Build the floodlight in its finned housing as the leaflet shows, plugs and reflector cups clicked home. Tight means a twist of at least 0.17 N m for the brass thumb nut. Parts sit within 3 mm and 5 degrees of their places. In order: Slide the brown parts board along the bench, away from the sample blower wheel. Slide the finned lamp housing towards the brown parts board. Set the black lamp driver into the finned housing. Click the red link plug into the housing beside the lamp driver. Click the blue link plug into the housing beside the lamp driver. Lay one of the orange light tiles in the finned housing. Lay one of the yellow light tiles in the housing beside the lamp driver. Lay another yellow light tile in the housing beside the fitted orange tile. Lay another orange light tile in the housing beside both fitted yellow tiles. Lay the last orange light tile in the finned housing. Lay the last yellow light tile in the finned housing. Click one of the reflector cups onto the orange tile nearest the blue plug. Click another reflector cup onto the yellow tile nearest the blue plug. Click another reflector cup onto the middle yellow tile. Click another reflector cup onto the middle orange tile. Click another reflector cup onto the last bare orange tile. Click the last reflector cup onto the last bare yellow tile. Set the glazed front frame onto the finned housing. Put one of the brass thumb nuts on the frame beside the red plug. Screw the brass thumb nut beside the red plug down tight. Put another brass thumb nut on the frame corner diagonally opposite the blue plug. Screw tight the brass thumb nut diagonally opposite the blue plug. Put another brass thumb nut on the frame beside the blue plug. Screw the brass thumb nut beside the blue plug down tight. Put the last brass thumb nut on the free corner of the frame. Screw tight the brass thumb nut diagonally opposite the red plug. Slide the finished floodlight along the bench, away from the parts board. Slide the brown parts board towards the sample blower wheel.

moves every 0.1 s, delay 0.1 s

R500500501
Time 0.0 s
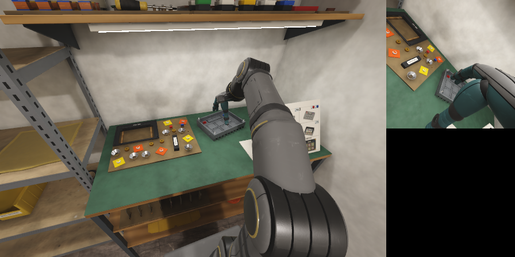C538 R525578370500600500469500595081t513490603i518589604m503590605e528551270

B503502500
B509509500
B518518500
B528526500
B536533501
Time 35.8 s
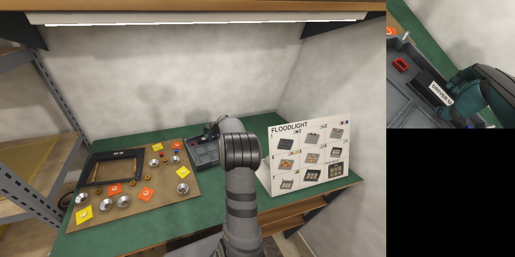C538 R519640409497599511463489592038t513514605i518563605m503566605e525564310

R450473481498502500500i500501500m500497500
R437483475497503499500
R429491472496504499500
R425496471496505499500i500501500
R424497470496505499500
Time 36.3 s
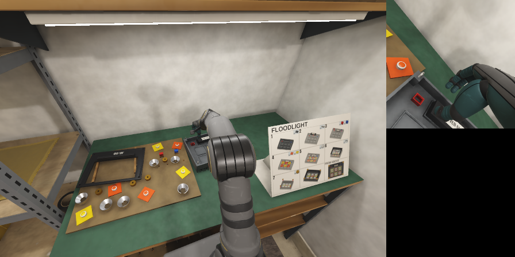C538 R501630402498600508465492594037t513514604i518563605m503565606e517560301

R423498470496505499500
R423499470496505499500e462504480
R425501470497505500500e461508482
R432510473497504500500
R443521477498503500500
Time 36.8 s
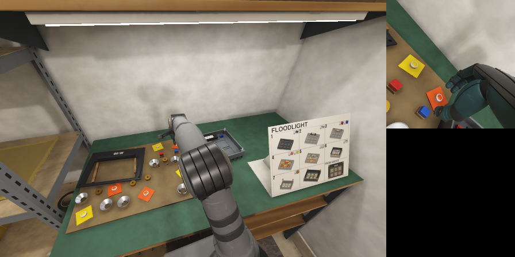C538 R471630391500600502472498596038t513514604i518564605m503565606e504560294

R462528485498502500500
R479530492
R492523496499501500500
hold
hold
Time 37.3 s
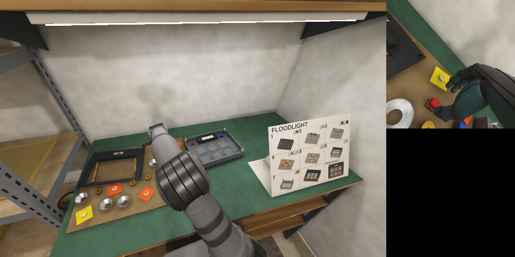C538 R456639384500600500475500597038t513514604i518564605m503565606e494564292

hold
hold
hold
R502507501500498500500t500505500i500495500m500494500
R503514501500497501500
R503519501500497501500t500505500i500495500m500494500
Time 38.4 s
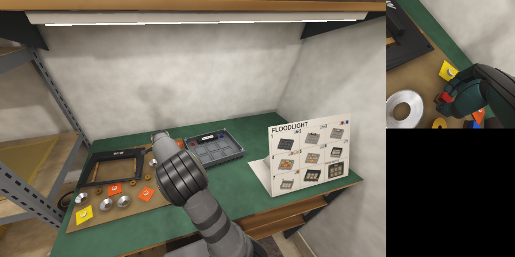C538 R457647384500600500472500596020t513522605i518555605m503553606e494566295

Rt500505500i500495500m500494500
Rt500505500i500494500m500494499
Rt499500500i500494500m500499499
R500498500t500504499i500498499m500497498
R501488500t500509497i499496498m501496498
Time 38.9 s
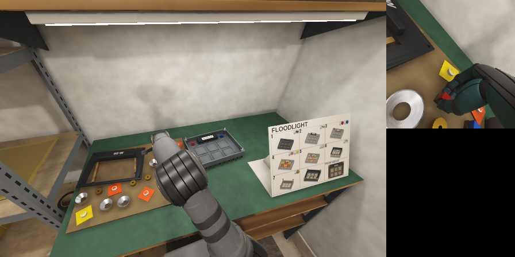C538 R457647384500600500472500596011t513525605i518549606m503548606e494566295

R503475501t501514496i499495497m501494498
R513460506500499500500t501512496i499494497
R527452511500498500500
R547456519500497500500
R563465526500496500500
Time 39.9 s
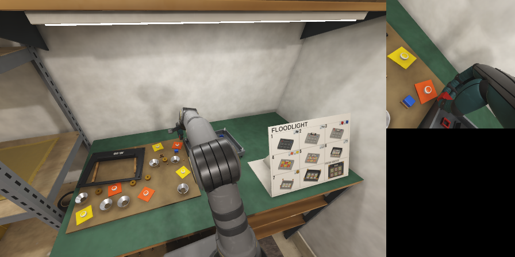C538 R486627396500600500466500594009t513526604i517549605m504548606e511560299

R527526511
R511522505
hold
hold
hold
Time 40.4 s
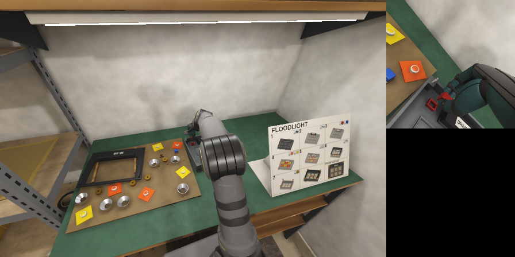C538 R498634401500600500464500593009t513526604i517549605m504548606e515562304

hold
hold
R500505500501497498500
R500510499501495496500
R500514499501494496500
R500515500501495496500
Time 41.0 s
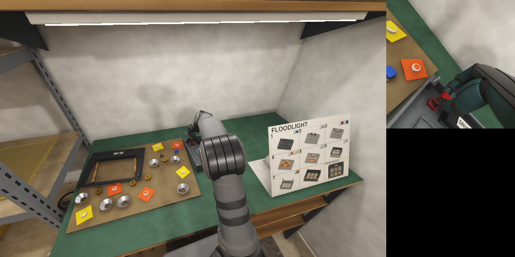C538 R498636401502600501462500592009t513526604i517549605m504548606e515562305

R500513500
R500510501
R500508500
R500507500
hold
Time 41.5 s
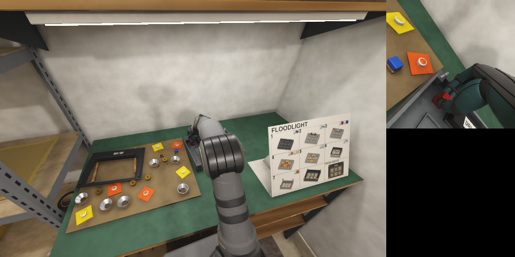C538 R498641401505600501458501591009t513526604i517549605m504548606e515563306

hold
hold
hold
R500503500t501516495i500491497m500493496e496501501
R500506500t503530486i499481491m500488493
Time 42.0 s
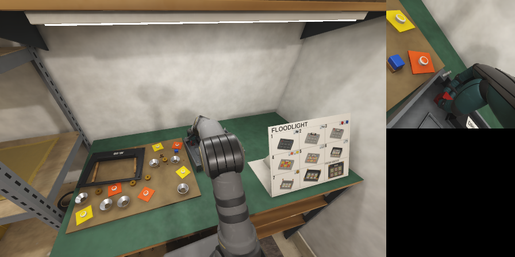C538 R498642401505600502458501591009t513526604i517549605m504548606e515563306

R500509500t506543471i498471483m501482489
R501512500t507545467i497471481
R500515500i496471482m502482490
R500518501t507544468i497471481
R500518500498500500500i497470481
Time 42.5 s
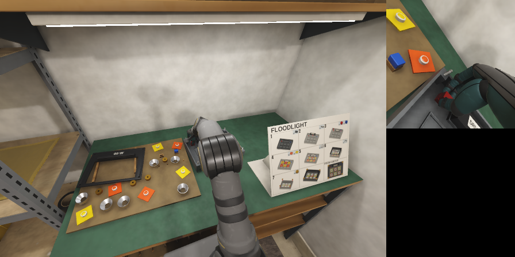C538 R498643402505600503458499591007t513528604i518548605m503547605e514564308

R499518500
hold
hold
R498513500
R498508500
R498502500
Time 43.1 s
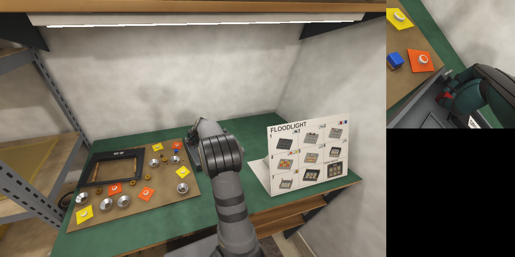C538 R498643403505600504458498591007t513528604i518548605m503547605e514564308

R498498500
R498497500
R498496500
hold
R499497500
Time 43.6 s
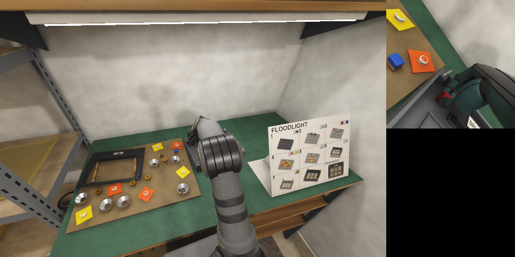C538 R498643401505600501458501591007t513528604i518548605m503547606e514564307

hold
hold
Rt503526488i498483492m500490495
Rt499500500i500499500m500499500
Rt500499500i499501500m500501500
Rt500499500i497502500m501502500
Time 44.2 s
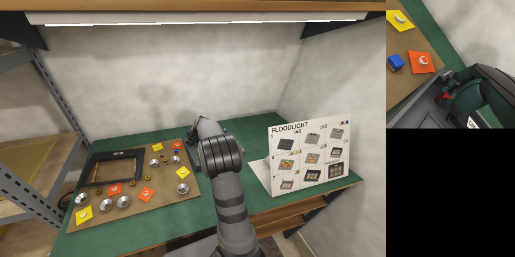C538 R498643401505600501458501591010t513526604i521548605m503548606e514564307

Rt500500499i499502499m501502499
Rt500499499i499502499m500503499
Rt500494500i499509500m500511499
Rm500512499
Rt500497501i499505501m500513500
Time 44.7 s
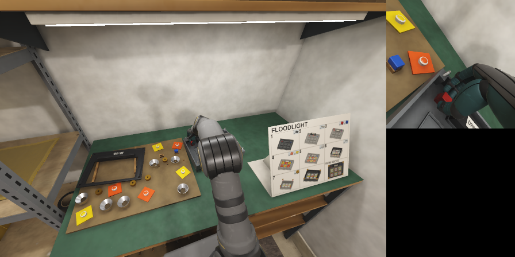C538 R498642401505600501458501591019t513522604i518555605m503551604e514564307

Rm500512501
R499496502m500512502
R499488502m500512503
R500479502m500511503
R501472501m500505502
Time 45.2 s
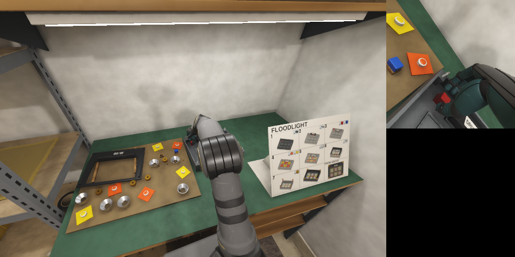C538 R498640401505600501458501591028t513520605i518558606m504563605e514563306

R501473500m500497501
R501482499m500493500
Rm500493499
R500496500
hold
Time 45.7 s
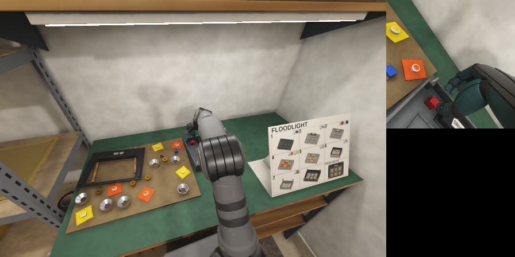C538 R498632401505600501458501591026t513520605i518558606m504559606e514562304

hold
hold
R495495497500501500500t500495500i500505500m500505500
R486491493500503501500t500494500i500506500m500506500
R470493486500507502500
R456501479500510503500
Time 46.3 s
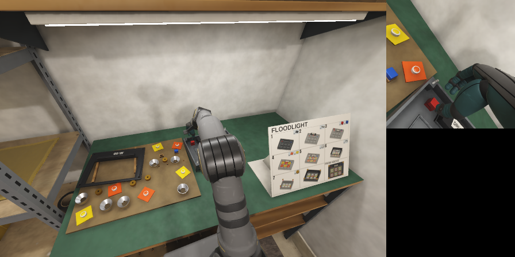C538 R496631400505600501459501591032t513517605i518562606m504562605e513561302

R448511474500512503500
R448519474500512504500
R461525480500510503500
R477527488500507502500
R490521495
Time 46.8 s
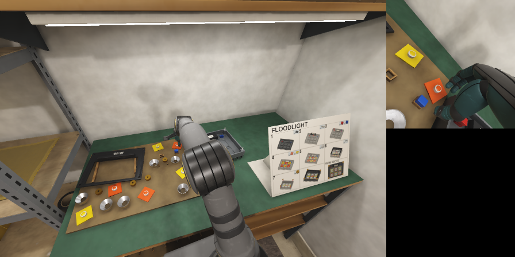C538 R478635392501600501472500596037t513514605i518564606m504564605e506560296

hold
hold
hold
hold
hold
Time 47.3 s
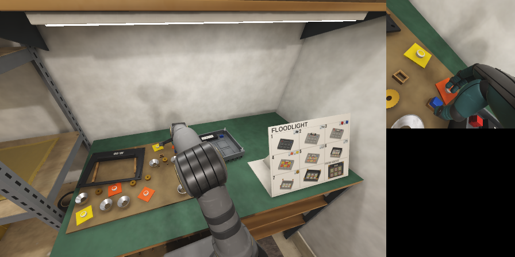C538 R476640390500600501475499597037t513514605i518564606m504564605e503561296

R501507499499500500500t500506500i500494500m500495500
R501515499
R502520499t500506500i500493500m500495500
R501520499t500505500i500493500m500495500
R502514500t500504500i500493500m500495500
Rt500504500i500493500m500495500
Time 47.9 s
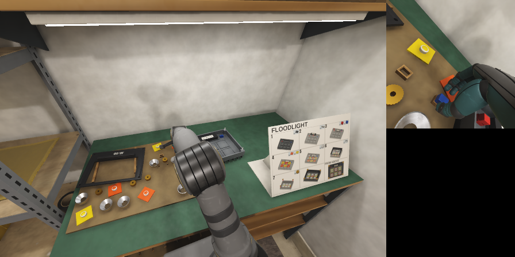C538 R476645390500600500476500597024t513521605i518556606m504558605e502563298

R501503500t499504500i500493500m500495500
Rt499504500i500493500m500495500
Rt500505500i500492499m500495500
Rt500500499i500498499m500495500
Rm500495500
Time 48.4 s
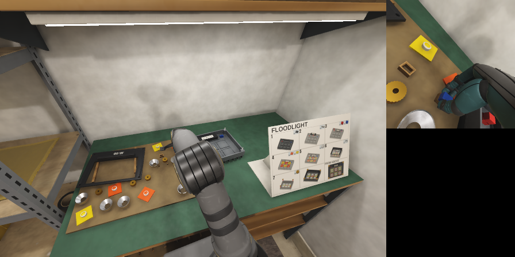C538 R476647390500600500475500597012t513525605i518548607m504551605e502563299

R501498500t500507498i499493498m500499499
R500488500t501512497i499490497
R501474500t501515496i499488496m500498498
R506456503500499501500t501513497
R514445506500498501500m500496498
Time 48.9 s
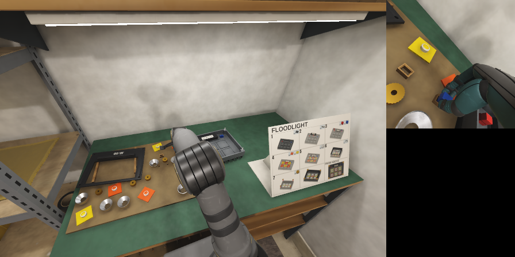C538 R476645390500600500476500597010t512526604i518548606m504550605e503562298

R534450515500497500500e519491496
R554463523500497500500
R569479530500497500500
R577490533500497500500
R580497534500496500500
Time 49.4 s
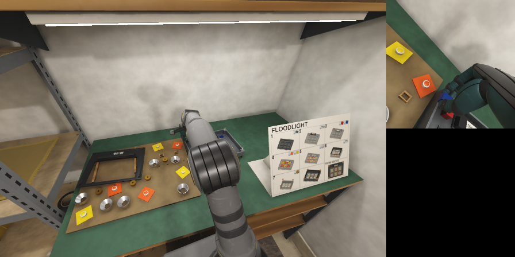C538 R490628396500600500472500596010t512526605i518547606m503549605e510559297

R581500534500496500500
R582501535
R581502534501497500500
R578505533501497500500
R572509530501497500500
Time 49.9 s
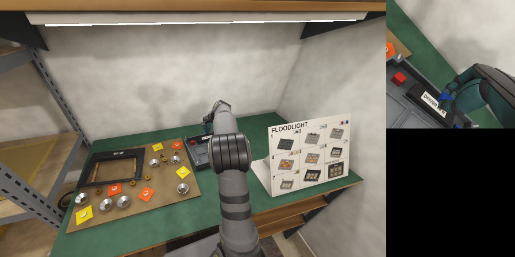C538 R521628409500600499468501595010t512526605i518547606m503549605e521565310

R553517522
R534522513
R516519506
R507511502500500500500
R502505501
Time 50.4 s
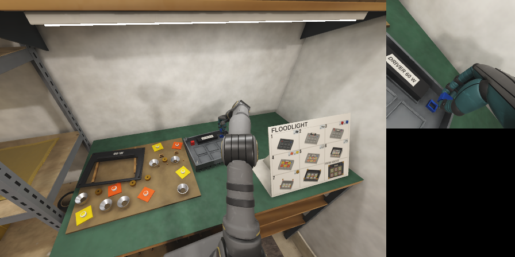C538 R540634417500600500465500594010t512526605i518547606m503549605e530574320

hold
hold
hold
R500505501500503502500
R500510501499506503500
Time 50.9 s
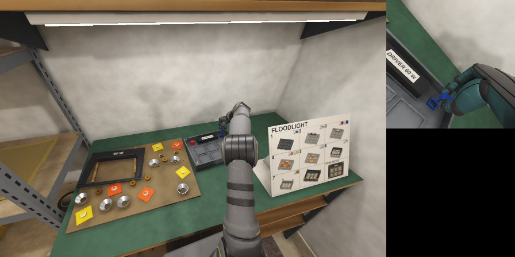C538 R541635418500600500466500594010t512526605i518547606m503549605e531575320

R500514501499506503500
R500515501499505503500
R500513500
R500510500
R500508500
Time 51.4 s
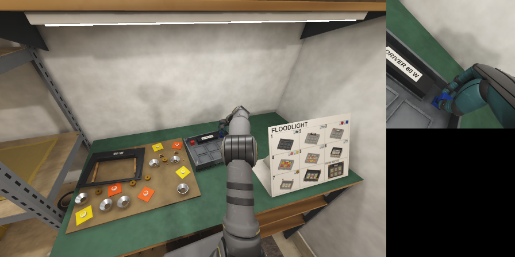C538 R541640418496600499472500596010t512526605i518547606m503549605e531576321

R500507500
hold
hold
hold
Rt503513496m500498499
hold
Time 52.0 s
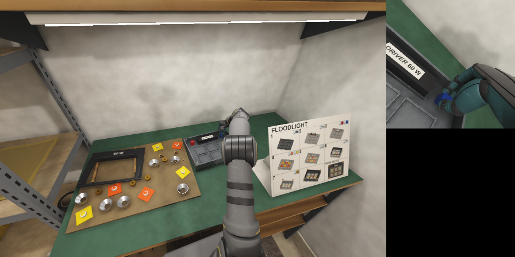C538 R541642418496600499472500596010t512526605i518547606m503549605e531576322

hold
R500503500t504525490i499481492m500493497
R500505500t506540477i498471483m501488494
R500509500t509547466i497464476m501484491
R500512500i498464475e497504503
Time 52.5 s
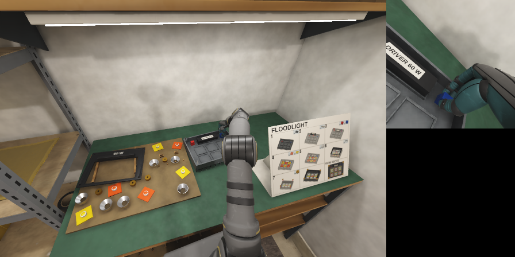C538 R541642418496600499472500596008t512527604i517547606m503549605e531576322

R500516500i497464475
R500519501
R500519501t508546466m500484491
hold
hold
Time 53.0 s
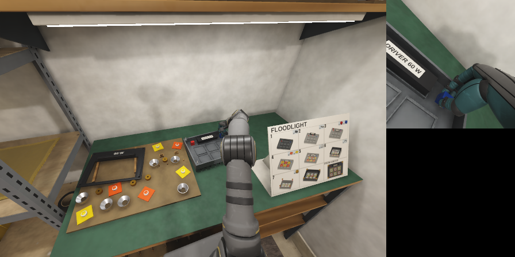C538 R541643419496600501472498596007t513528604i518547606m504548604e530577323

hold
hold
R500513501
R500508501
R500502501
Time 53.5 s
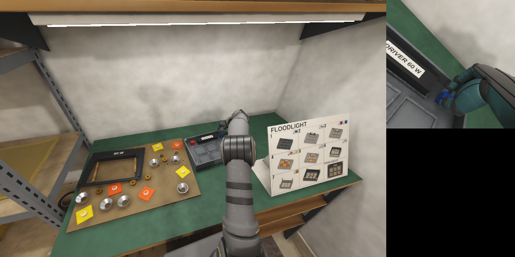C538 R541643419495600501472498596007t513528604i518547606m505548604e530577323

R500498501
R500497500
R500496500
hold
hold
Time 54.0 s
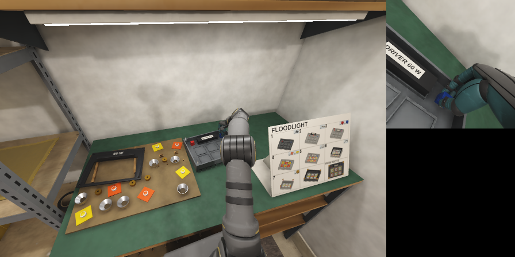C538 R541643418496600499472500596007t513528604i518547606m505549605e530576322

hold
Rt503527488i498480491m499491496
Rt501500500i500499500m500499500
Rt500499500i500501500m500501500
Rt500499499i500501499m501501499
Rt500499499i500501499m501502499
Rt500498499i500502499m500503499
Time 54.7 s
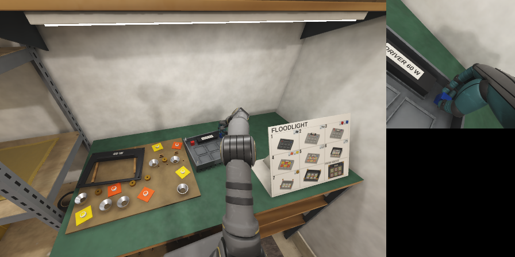C538 R541642418496600499472500596012t513525604i518549606m505551605e530576322

Rt500494500i499511499m500509500
Rm499512500
Rt500497501i500507500m499513501
Ri500501500m498513502
R500497502t500501500m498512502
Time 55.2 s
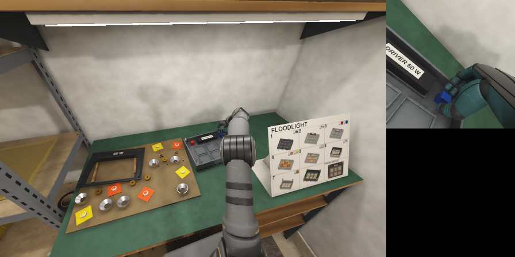C538 R541641418496600499472500596026t512520604i518559606m504557603e530576322

R500489502m498512502
R500480502i500499500m498510502
R500472501
R500473500m500496500
R500482499m501491500
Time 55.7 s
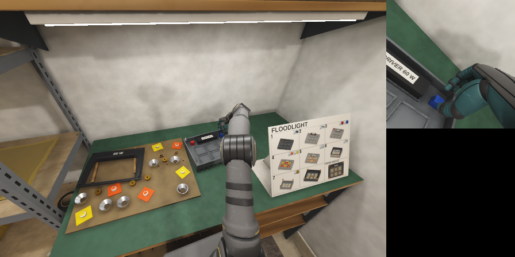C538 R541635418496600499472500596030t513521604i518558605m502569606e530575321

Rm502490499
R500496500
hold
Rm500499500
hold
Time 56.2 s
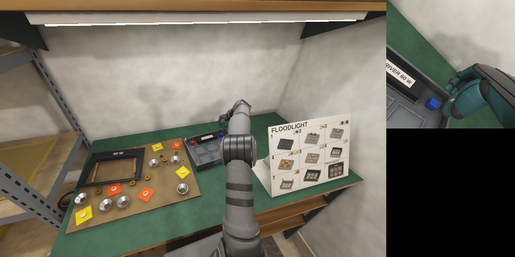C538 R541632418496600499472500596025t513521604i518558605m504558605e530574320

Rt500499500i500502500m500499500
Rt500493502i499509502m500493497
Rt500482502i497520501m500484482
Rt500474500i496526499m501480467
Rt500476497i496521496m502487465
Ri498512497m501495477
Rm500498491
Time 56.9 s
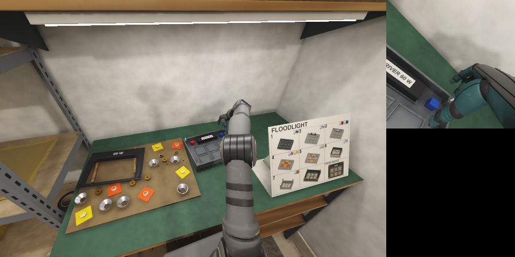C538 R541632418496600499472500596052t512496605i514584605m505537574e530575320

Rm500500496
hold
hold
R492494498t500508501i499492501
R482489496500499499500t501512498i500486494
R461489492500498499500t501515491i500485489
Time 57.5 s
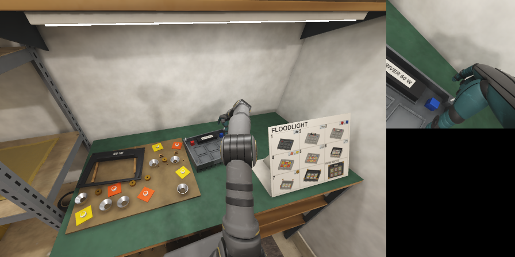C538 R540632418496600499472500596058t512491603i513587604m505537563e530574320

R442493488500496499500t500513487i500488487
R427498485500495499500t500510489i500491492
R418500482500494499500t500505494i500497497
R414502481501494499500t500503498i500497500
R412503481501494498500t500502499i500499499
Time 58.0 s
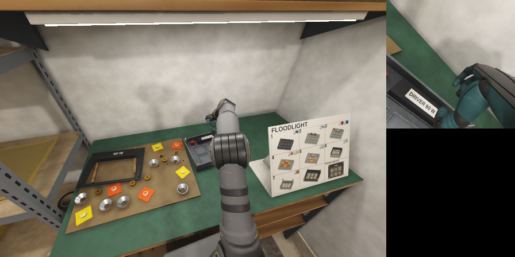C538 R519629414497600499467500595028t513511591i513567592m505537563e521568314

R412504481501494498500t500507499i501494498m500500498e466496484
R415507481500494499500t500502500i500499500m500500499e466500487
R426521483500495499500t500505499i500495499
R442536487500495499500t500499500i500502501m500500501
R463543492
